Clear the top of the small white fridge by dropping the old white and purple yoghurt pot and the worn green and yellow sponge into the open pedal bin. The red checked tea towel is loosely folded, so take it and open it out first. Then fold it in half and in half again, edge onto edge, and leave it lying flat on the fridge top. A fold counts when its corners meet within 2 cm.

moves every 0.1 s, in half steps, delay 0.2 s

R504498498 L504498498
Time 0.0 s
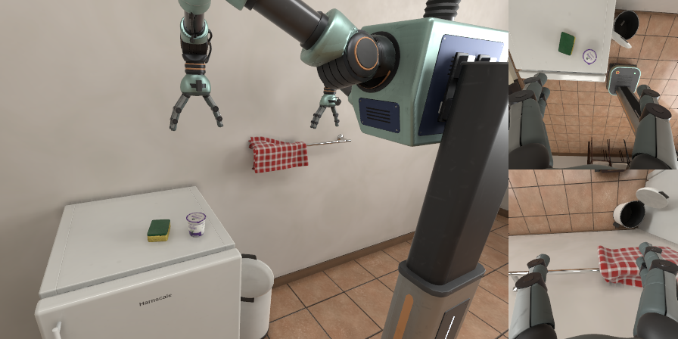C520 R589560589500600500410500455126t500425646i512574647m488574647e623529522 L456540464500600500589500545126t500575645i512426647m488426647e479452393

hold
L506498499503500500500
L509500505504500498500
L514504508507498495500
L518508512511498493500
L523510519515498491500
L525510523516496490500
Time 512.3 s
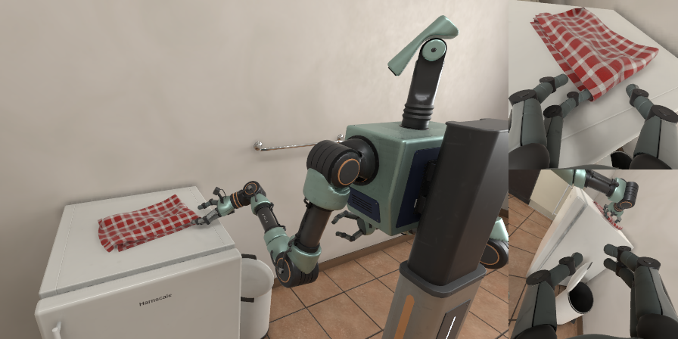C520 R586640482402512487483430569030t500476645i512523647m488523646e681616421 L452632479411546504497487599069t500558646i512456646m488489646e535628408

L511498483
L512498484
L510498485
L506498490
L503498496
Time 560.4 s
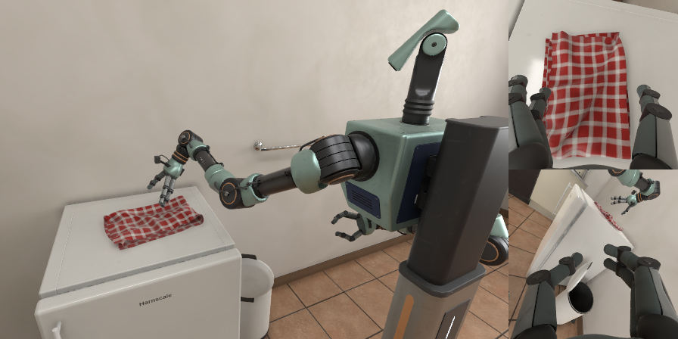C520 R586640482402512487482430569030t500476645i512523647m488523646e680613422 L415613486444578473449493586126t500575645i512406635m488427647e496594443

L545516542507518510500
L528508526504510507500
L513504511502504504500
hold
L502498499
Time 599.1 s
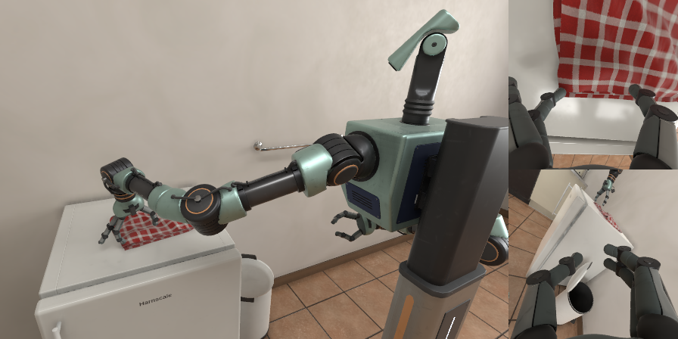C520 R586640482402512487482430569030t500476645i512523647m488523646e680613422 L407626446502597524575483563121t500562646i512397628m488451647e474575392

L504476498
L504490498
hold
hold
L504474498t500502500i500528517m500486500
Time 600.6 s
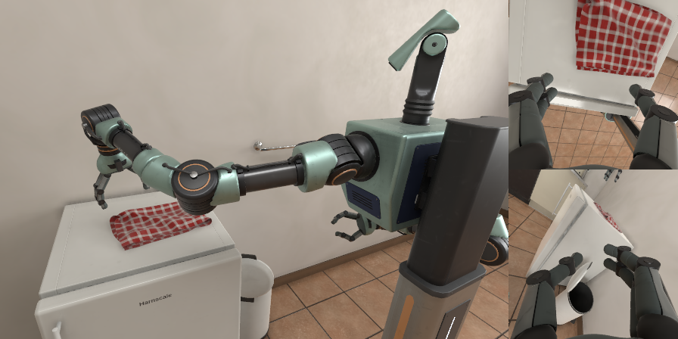C520 R586640482402512487482430569030t500476645i512523647m488523646e680613422 L406586434502597524575483563110t500564646i512436647m488437647e471557386

L502490492t500497500i500502500m500502500
Lt500506499i500498499m500495499
hold
Lm500495499
hold
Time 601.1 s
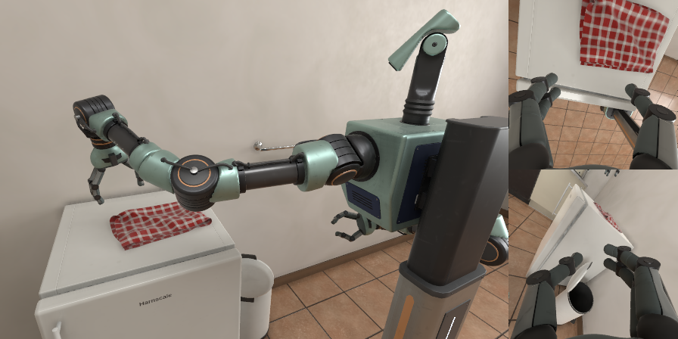C520 R586640482402512487482430569030t500476645i512523647m488523646e680613422 L406583431502597524575483563106t500562646i512439647m488439647e471556385

hold
hold
hold
hold
hold
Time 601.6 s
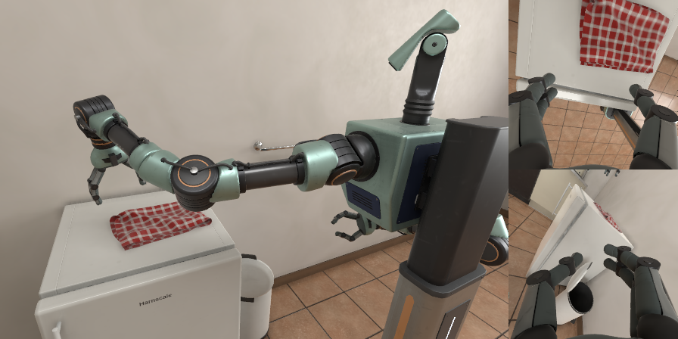C520 R586640482402512487482430569030t500476645i512523647m488523646e680613422 L406583431502597524575483563109t500563646i512437647m488437647e471556385

hold
hold
hold
hold
hold
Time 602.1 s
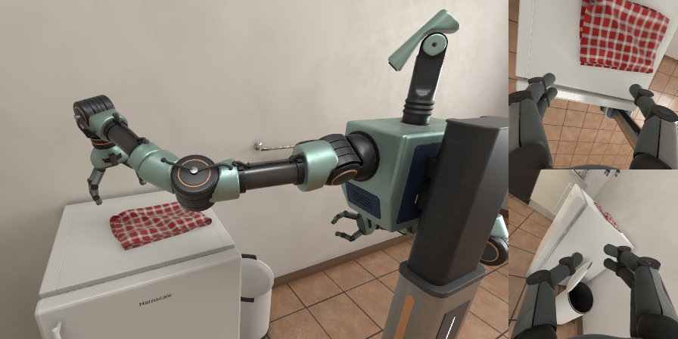C520 R586640482402512487482430569030t500476645i512523647m488523646e680613422 L406583431502597524575483563109t500563646i512437647m488437647e471556385

done
